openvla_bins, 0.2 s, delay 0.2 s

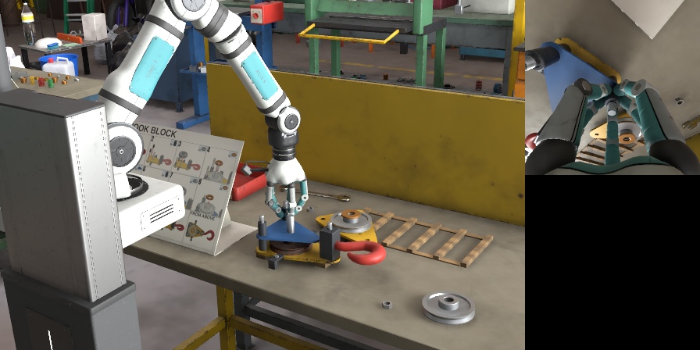R 61 94 1862, 4 93 36, 81 -24 53, 16, tips 0 -17 146, 16 -5 145, 9 13 145, -9 13 145, -16 -5 146. Base. Camera 833, -4 -93 -35

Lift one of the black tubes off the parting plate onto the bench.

128 128 128 128 128 128 1 128 128 128 127 128 128 128 127 127 128 127 128 128 129 128 128 128 128
